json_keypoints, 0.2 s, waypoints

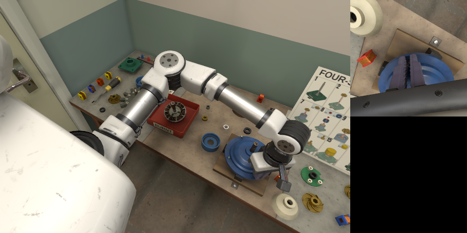R 564 -361 878, -1 1 -100, -64 77 1, 7. Base. Camera 199 -266 1499, 54 34 -77, 53 -85 -1
{"arm": {"points": [564.7, -362.5, 997.5, 572.5, -371.8, 877.3, 554.8, -350.7, 877.7]}, "base": [0.0, 0.0, 0.000]}

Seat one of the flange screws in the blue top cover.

{"arm": {"points": [566.4, -362.7, 998.5, 571.2, -371.6, 878.2, 554.9, -352.0, 878.8]}, "base": [0.0, 0.2, 0.000]}
